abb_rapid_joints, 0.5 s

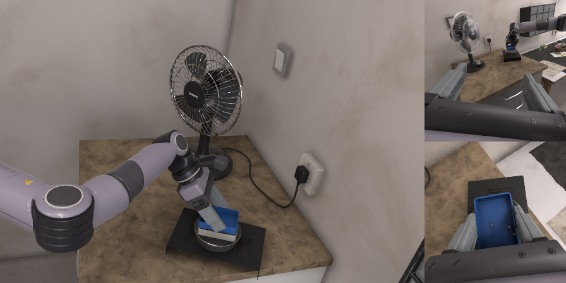R joints 36 88 -37 93 -130 79 78, 409 -675 100, 22 -60 -77, -94 -35 1, 63. L joints 31 28 -20 143 -107 58 -19, 332 25 270, 28 -96 -7, -92 -25 -31, 94. Torso joints 390. Camera -234 -912 692, 79 35 -50, 47 -87 13
T_ROB_R: MoveAbsJ [35.8,88.3,-37.2,92.7,-130.3,78.6,77.6], vmax, fine, tool0;
T_ROB_R: g_MoveTo 62.8;
T_ROB_L: MoveAbsJ [30.6,27.7,-20.3,142.7,-107.4,58.3,-19.0], vmax, fine, tool0;
T_ROB_L: g_MoveTo 94.0;
Set_torso [389.5];

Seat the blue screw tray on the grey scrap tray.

T_ROB_R: MoveAbsJ [35.4,88.1,-37.6,92.3,-130.7,77.9,77.9], vmax, fine, tool0;
T_ROB_R: g_MoveTo 53.9;
T_ROB_L: MoveAbsJ [30.7,27.6,-20.3,142.6,-107.4,58.3,-19.0], vmax, fine, tool0;
